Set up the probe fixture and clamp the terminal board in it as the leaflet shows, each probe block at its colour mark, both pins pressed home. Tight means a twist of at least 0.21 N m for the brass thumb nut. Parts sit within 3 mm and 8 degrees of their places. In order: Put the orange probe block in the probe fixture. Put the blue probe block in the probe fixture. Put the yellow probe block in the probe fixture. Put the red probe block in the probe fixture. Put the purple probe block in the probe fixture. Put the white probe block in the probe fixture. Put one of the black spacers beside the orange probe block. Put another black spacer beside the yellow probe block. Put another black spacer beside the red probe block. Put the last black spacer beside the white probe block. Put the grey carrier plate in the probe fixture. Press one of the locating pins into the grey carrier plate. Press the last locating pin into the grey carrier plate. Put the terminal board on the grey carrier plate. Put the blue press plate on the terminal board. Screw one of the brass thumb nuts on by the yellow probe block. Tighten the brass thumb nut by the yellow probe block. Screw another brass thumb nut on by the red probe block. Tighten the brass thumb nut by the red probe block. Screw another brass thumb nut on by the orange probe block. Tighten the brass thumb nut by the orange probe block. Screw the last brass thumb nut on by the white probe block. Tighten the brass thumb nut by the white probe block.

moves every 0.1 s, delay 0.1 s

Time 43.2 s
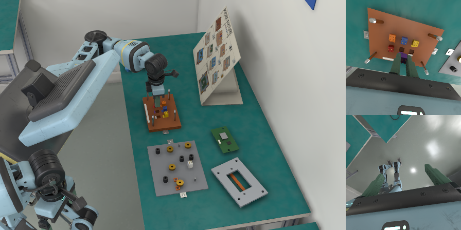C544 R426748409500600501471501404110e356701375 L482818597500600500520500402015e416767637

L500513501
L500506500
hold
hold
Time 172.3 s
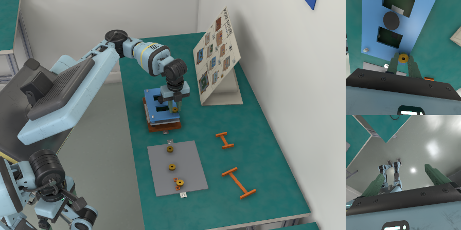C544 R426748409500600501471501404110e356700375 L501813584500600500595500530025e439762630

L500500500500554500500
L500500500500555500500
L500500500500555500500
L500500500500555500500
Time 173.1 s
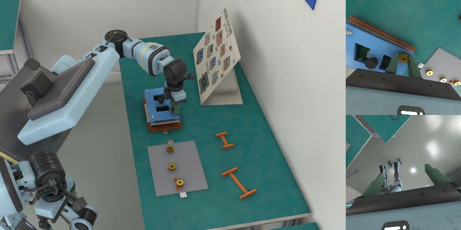C544 R426748409500600501471501404110e356700375 L501814584500600500532500405025e439762630

L500499500500556500500
L500499500500556500500
L500499501500555500500
L500499501500555500500e501496501
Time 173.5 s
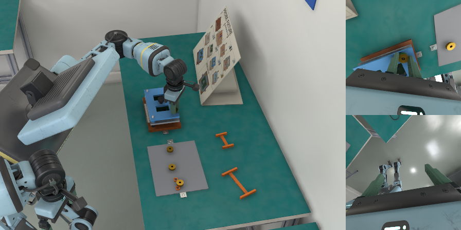C544 R426748409500600501471501404110e356700375 L501814584500600500452500413025e439762630

L500499501500555500500
L500499501500555500500
L500499501500555500500
L500499501500555500500
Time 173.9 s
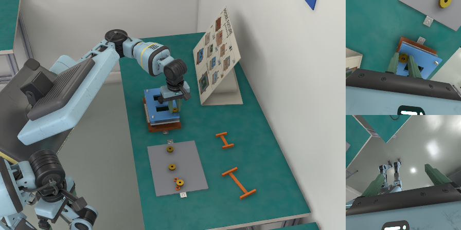C544 R426748409500600501471501404110e356700375 L501814584500600500403500476025e439761630

L500499501500555500500
L500499501500555500500
L500499501500555500500
L500499501500556500500
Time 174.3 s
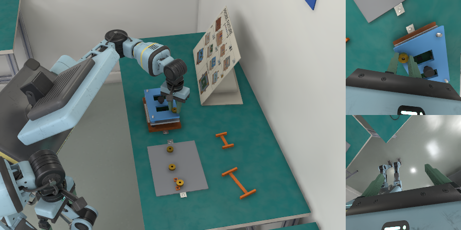C544 R426748409500600501471501404110e356700375 L501814584500600500416500555025e439762630

L500499501500556500500
L501499501500551500500
L501499501500532500500
L500499500500513499500
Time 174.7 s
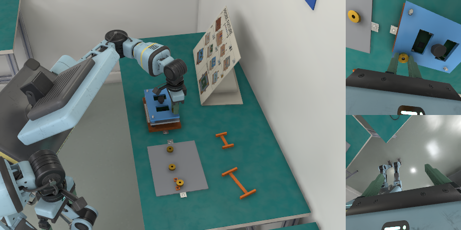C544 R426748409500600501471501404110e356700375 L501814584499600500481500598025e439762630

hold
hold
L500499501500513500500
L500499501500522500500
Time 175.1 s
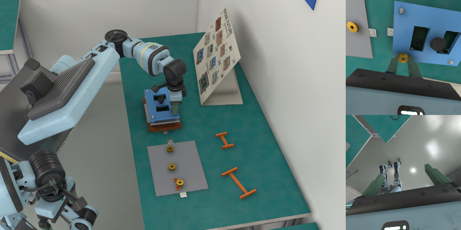C544 R426748409500600501471501404110e356700375 L501814584500600500491500600025e439762631

L500499500500517500500
hold
L500499500500503500500
hold
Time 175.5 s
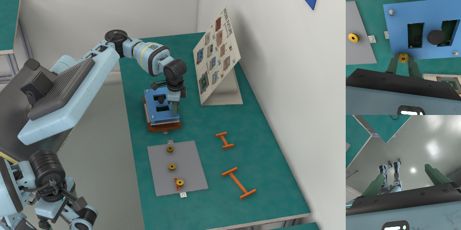C544 R426748409500600501471501404110e356700375 L501814584500600500511500599026e439762631

L500499501500502500510
hold
hold
hold
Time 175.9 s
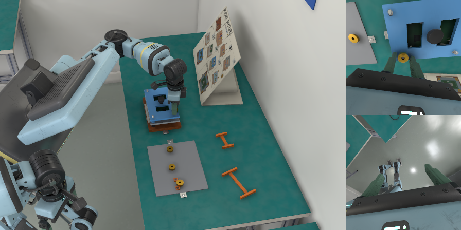C544 R426748409500600501471501404110e356700375 L501813584500600500513500599036e439762631

L500499499
L500495499
L499489498500499500500
L499481494500496500500
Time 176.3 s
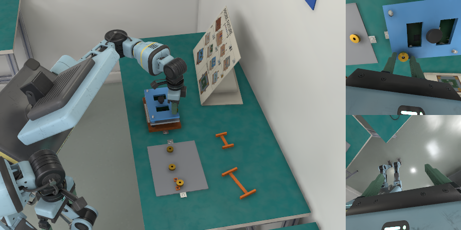C544 R426748409500600501471501404110e356700375 L501812584500600500513500599036e439762630

L500476487500492500503
L500482476500488500500e518505490
L499491467500484500500
L498500463500483500500
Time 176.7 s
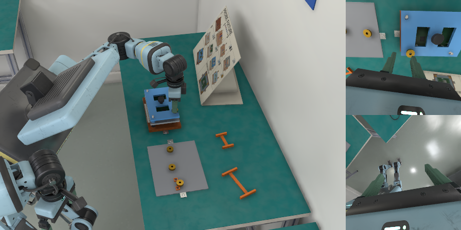C544 R426748409500600500471501404110e356700375 L501804576500600500499500600039e443763628

L498506462500482500500
L498508461500482500500
L498508460500481501500
L498508461500481501500
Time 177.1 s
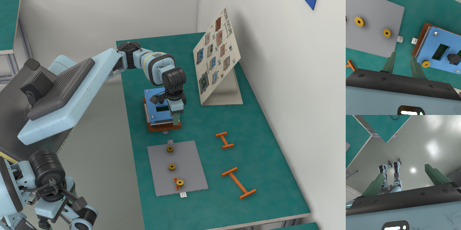C544 R426748409500600500471501404110e356700375 L500806560500600500472500596039e454769621

L498509461500482500500
L497509461500482500500e521509476
L497509460500481500500e521503475
L498510461500481500500e520504474
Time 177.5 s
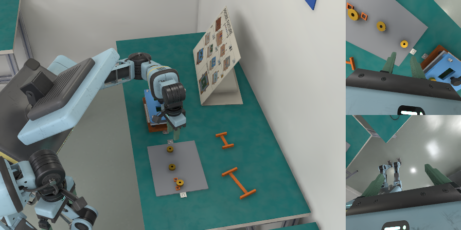C544 R426748409500600500471501404110e356700375 L499810542500600501447499585039e464775610

L498513461499482500500e518505474
L499516463499483500500e516504475
L499518467500484500500e513507476
L498520475500488500500e508510481
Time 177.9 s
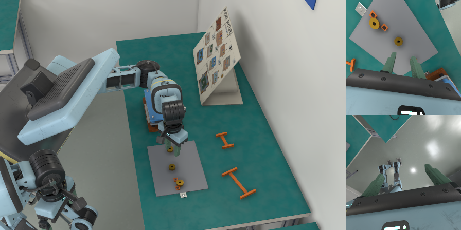C544 R426748409500600500471501404110e356700375 L499816526500600501426499567039e472776598

L499520483500492500500
L500516492
L500511498
hold
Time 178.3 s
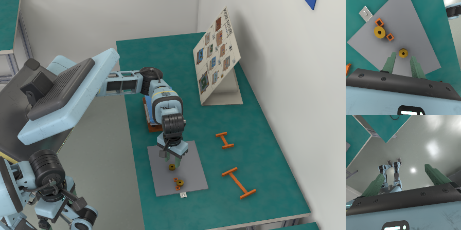C544 R426748409500600501471501404110e356700375 L498823520499600501420499560039e475780592

L500501500
L500500500
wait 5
L500501500
hold
hold
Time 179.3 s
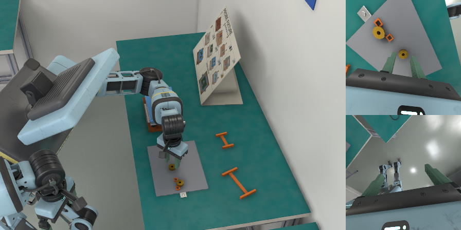C544 R426748409500600501471501404110e356700375 L498824520500600501420499560039e474781592

hold
Re500505501 L500506500e500506501
L500511500
L500512500
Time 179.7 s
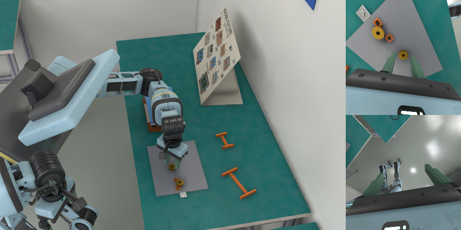C544 R426748409500600501471501404110e356701375 L498827520499600501420499560039e475782592

L500509500
L500507500
hold
hold
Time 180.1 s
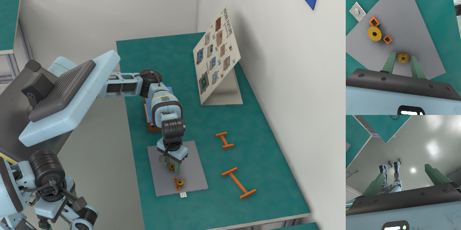C544 R426748409500600501471501404110e356701376 L498830520500600501420499560039e474784592

L499500500500500500461
hold
L500500500
hold
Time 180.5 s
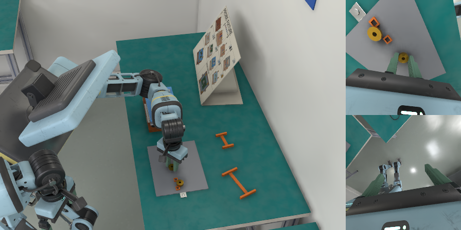C544 R426748409500600501471501404110e356701376 L498830520500600501420499560026e474784592

hold
L500495501
L499489503500499500500
L497482511500495499500
L495477521500491500500
L492477531500487500500
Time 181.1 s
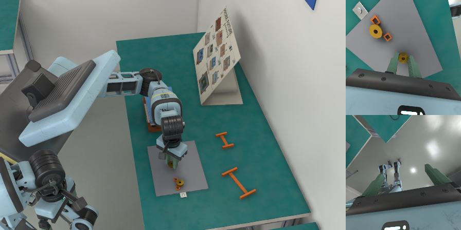C544 R426748409500600501471501404110e356701376 L498825522500600501418500557026e474782594

L490480537500484500500
L488483540500483501500
L488486542500482501500
L488488542500482500500
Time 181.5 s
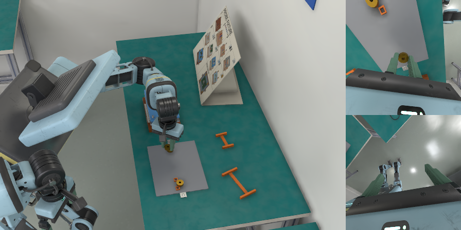C544 R426748409500600501471501404110e356701376 L493816537500600500407500538026e466777608

L488490542500482500500
L488490541500482501500
L488490542501482501500
L489490542501482500500
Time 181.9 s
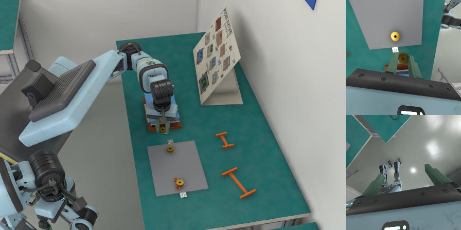C544 R426748409500600501471501404110e356701376 L488812555500600500401500511026e452769622

L489490542500482500500
L488490541500482500500
L488491541500482500500
L489490541500482500500
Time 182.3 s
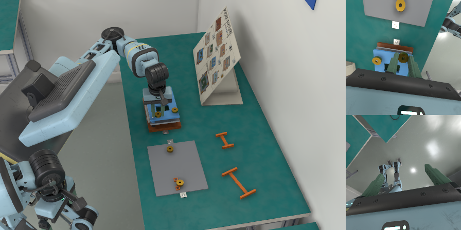C544 R426748409500600501471501404110e356701376 L483807573500600500401500484026e434758633

L489490542500482500500e458480509
L488491542500482501500
L488492542500482500500
L489494542501482500500
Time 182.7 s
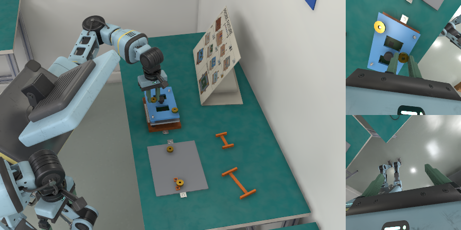C544 R426748409500600501471501404110e356701376 L478803591500600500409500458026e415749637

L489496541501482500500
L489501539500483500500
L490507535500485500500
L493513526500489500500
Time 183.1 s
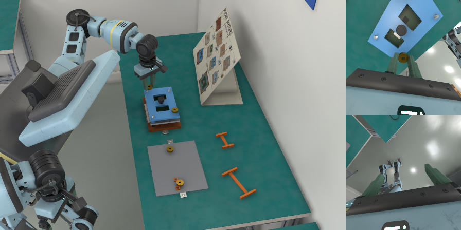C544 R426748409500600501471501404110e356701376 L472802609500600500424500435026e401742637

L496517516500493500500
L498516508
L499511503501496500500e500504501
L500505500501480500500
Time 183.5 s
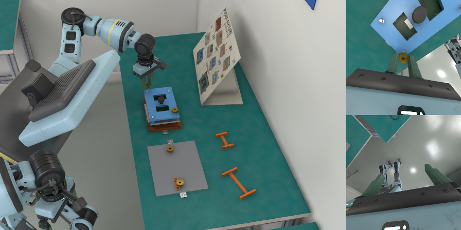C544 R426748409500600501471501404110e356701376 L470808617500600500432500427026e397740636

L500501499500461500500
L500500500500453500500
L500500500500452500500e501497499
L500500500499451500500
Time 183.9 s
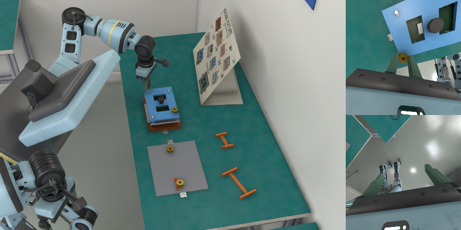C544 R426748409500600501471501404110e356701376 L470810617500600501473501404026e397739636

L500499500499454499500
L500499500500472500500e500499500
L500500499500490500500
hold
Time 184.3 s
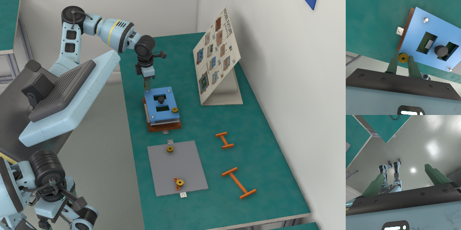C544 R426748409500600501471501404110e356701376 L470810617500600500533500406026e397738636

hold
hold
L500501500
L500503500
L500505500
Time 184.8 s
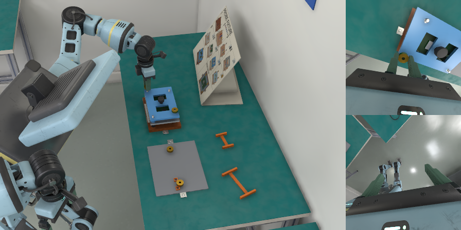C544 R426748409500600501471501404110e356701376 L470810617500600500534500406026e397738636

L500505500
L500506500
L500507500501503500500
L500504500501522500500
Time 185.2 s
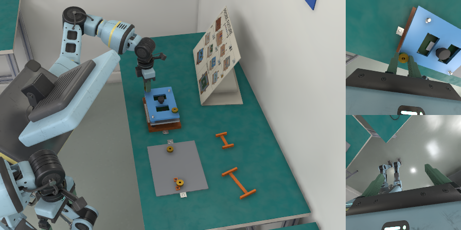C544 R426748409500600501471501404110e356701376 L470813617500600500534500406025e397739636

L500502500500542500500e500504501
L500502500500551500500
L500502500500553500500
L500502500500554500500e500505501
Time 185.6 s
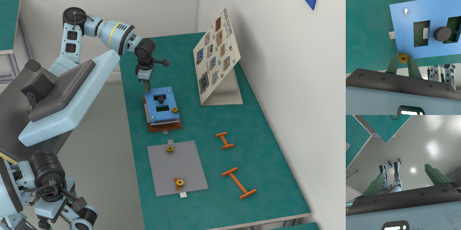C544 R426748409500600501471501404110e356701376 L470813617500600500475500403025e397740636

L500502500500554500500
L500502500500553500500
L500501500500553500500e499505501
L500501500500554500500
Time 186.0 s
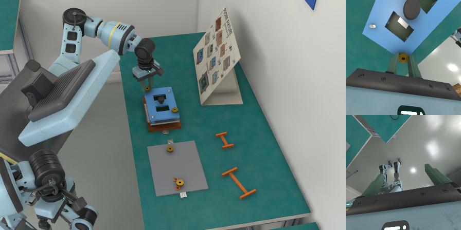C544 R426748409500600501471501404110e356701376 L470813617500600500414500450025e397741636

L500501500500554500500
L500501500500553500500
L500501500500553500500e499505501
L500501500500553500500
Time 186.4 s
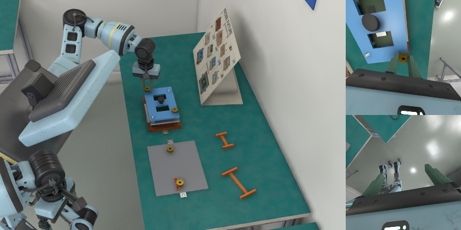C544 R426748409500600501471501404110e356701376 L470813617500600500404500527025e397742637

L500501500500553500500
L500501500500553500500
L500501500500553500500e499504501
L500501500500553500500
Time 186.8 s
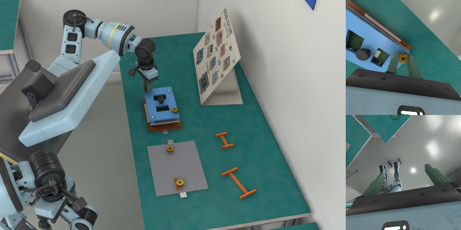C544 R426748409500600501471501404110e356701376 L470813617500600500451500587025e397743637

L500501500500550500500
L500501500500531500500
L500501500500511500500
hold
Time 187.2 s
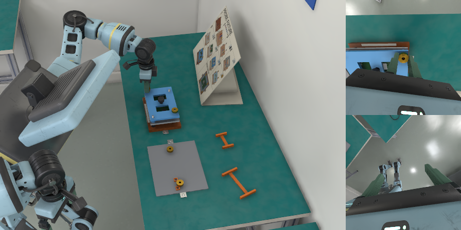C544 R426748409500600501471501404110e356701376 L470813617500600500506500600025e397744637

hold
L500501500500500500511
hold
hold
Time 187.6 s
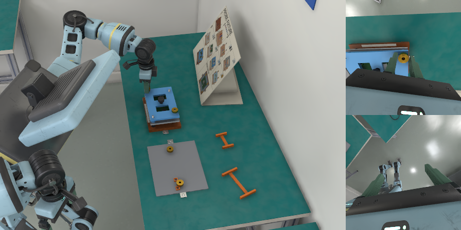C544 R426748409500600501471501404110e356701376 L470813617500600500507500600036e397744637

hold
L500500500500496500500
L500500500500477500500e500501500
L500500500500456500500
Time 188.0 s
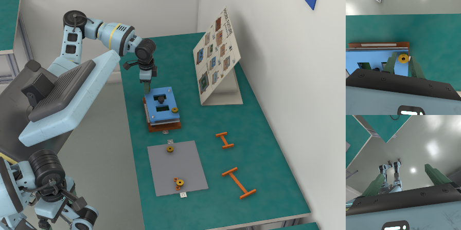C544 R426748409500600501471501404110e356701376 L470813617500600500501500600036e397744637

L500500500500446500500e499499500
L500500501500445500500
L500500501500445500500e499499500
L500500500500445500500
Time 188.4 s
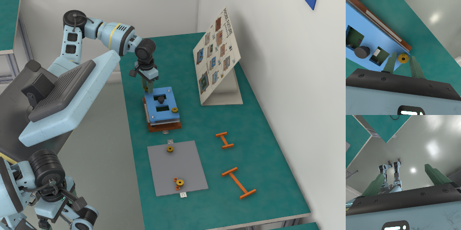C544 R426748409500600501471501404110e356701376 L470813617500600500430500571036e397743637

L500500499500445500500
L500500500500445500500e501497499
L500500500500445500500
L500500500500445500500e500499500
